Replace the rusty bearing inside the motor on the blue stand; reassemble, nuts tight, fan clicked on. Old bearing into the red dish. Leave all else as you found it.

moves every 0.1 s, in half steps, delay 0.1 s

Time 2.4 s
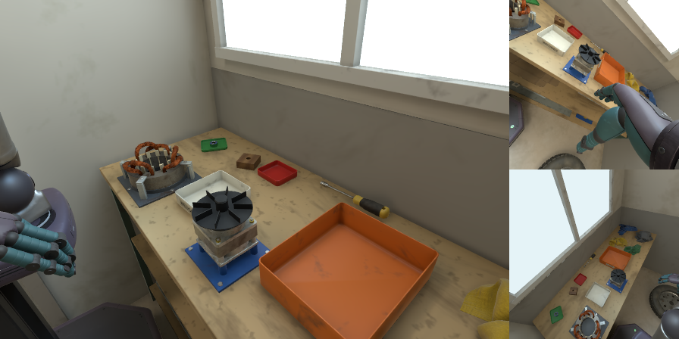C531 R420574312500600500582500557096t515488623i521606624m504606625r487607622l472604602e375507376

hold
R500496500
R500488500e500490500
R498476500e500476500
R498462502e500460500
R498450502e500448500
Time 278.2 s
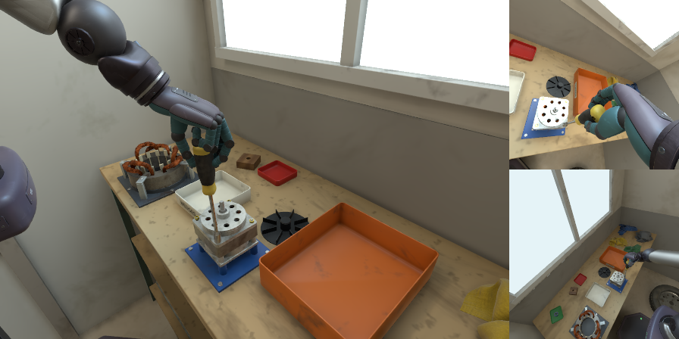C531 R476559360499600500597501525024t515527625i524566626m506565625r490542556l478542551e382451342

R500500500501410498500
R500498500503380499500
R501498498503354499500
R502498496503340499500
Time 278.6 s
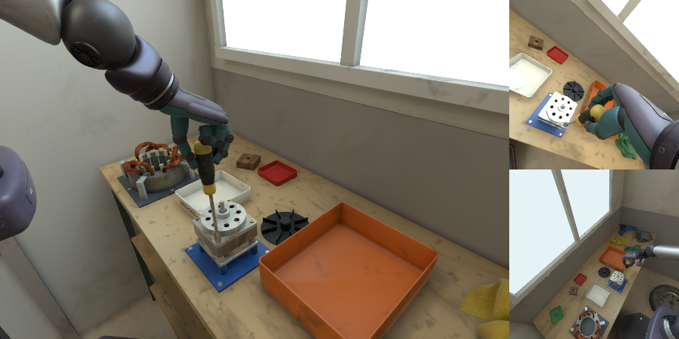C531 R476559361499600499575502566024t515527625i524566626m506565625r490542556l478542551e386456326

R500498496503336499500
R500500496501334498500
R498502495500334500500
R499502497500334500500
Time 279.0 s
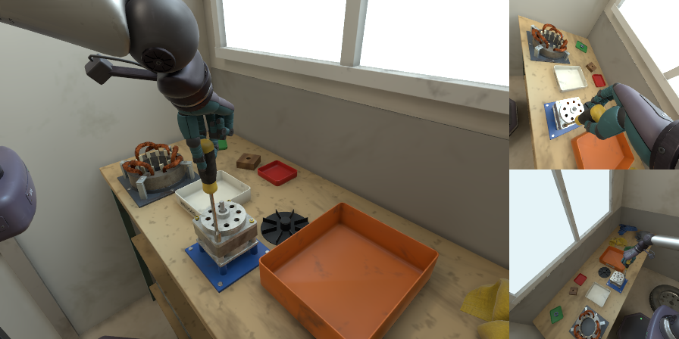C531 R476558361501600500500500600024t515527625i524566626m506565625r490542556l478542551e401472305

R499502497499352502500
R498502499498376504500
R498500499497416503500t500519494r500501500
hold
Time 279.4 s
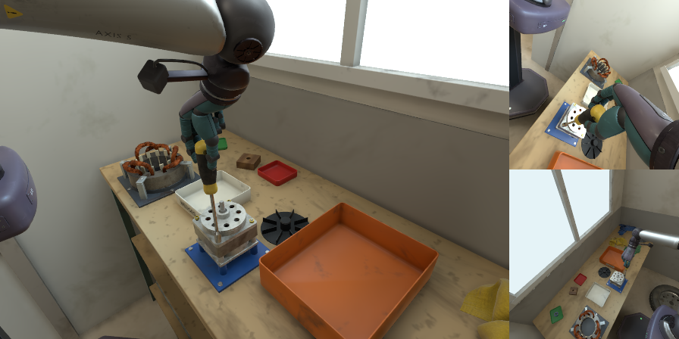C531 R476559360501600501432500574024t515527625i524566626m506565625r490542556l478542551e419485304

R496500500497478501500
hold
Rt502516496i499491498m500492497
Rt502514496i499492498m500493497
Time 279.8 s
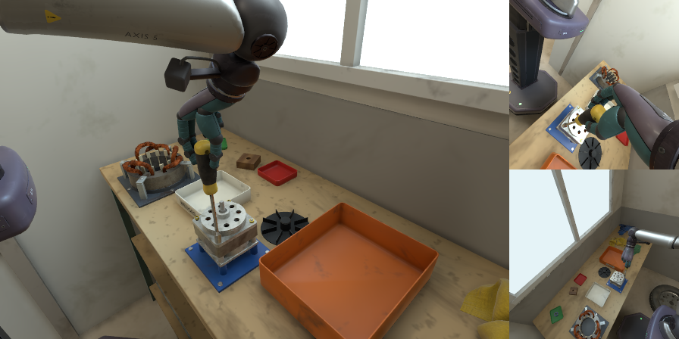C531 R476559360500600500422500563024t514527624i524566625m506565626r490543556l478542551e424488307

Rt502511498i499494499m500495498
Rt500504499i499498499m500498499
Rt500499500i500501500m500501500
Rt500498500i500503500m500503500
Rt500496500i500505500m500505500
Rt501494500i500507500m500507500r500500503l500499501
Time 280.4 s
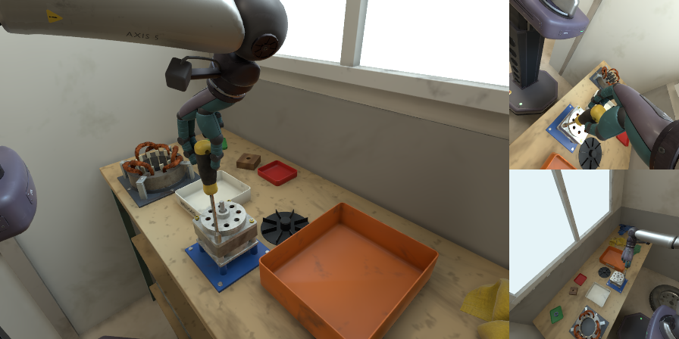C531 R476559360500600500422500563029t514525625i524568626m506568626r490543556l478542551e424488307

R498498499t501496500i500504500m500505500r500499504l501498505
Rm500502500r500496505l500498504
Rr500498506l501498506
Rr500500504
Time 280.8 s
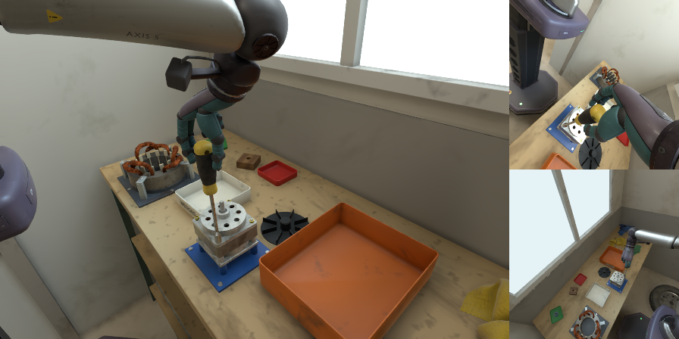C531 R476559360500600500422500563038t514520625i524573626m506573626r490540561l478540555e424488307

Rr500501503l501499504
Rt501501500r500500502
hold
Rr500499501
hold
Rr500500501
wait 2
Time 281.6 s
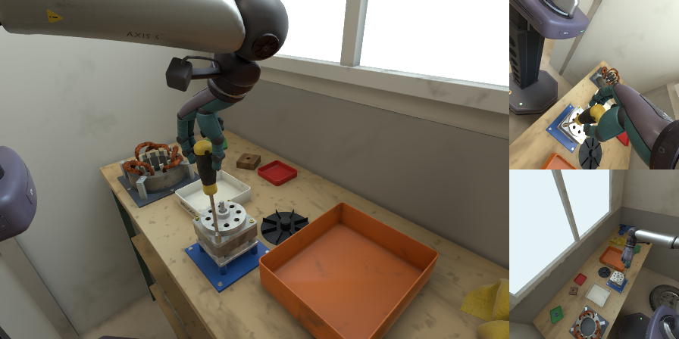C531 R476559360500600500422500563038t515521625i524573626m506573626r490540566l479539559e424488307

R497498503
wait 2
Rt500506500i500494500m500495500
hold
Rt500506500i500494500m500495500
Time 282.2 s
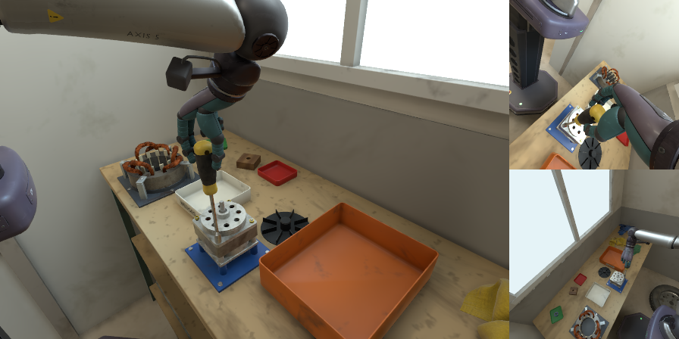C531 R476559361500600500422500563036t515522625i524572626m506572626r490540566l479539559e424488307

Rt500502500i500496500m500495500
Rt500500499i500499500m500495500
Rm500494499
Rt500502499i500497499m500499499
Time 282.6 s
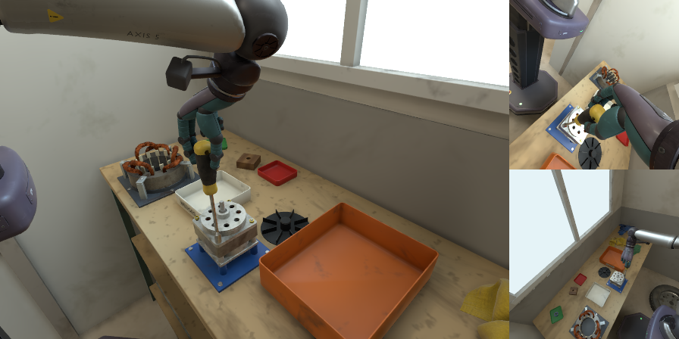C531 R476559361500600500422500563027t515525625i524568626m506565626r490540566l479539559e424488307

Rt500508499i499495499m500499499r500500499l500501499
Rr500500497l500501498
R496498500
Rt501506499r500500497l501500497
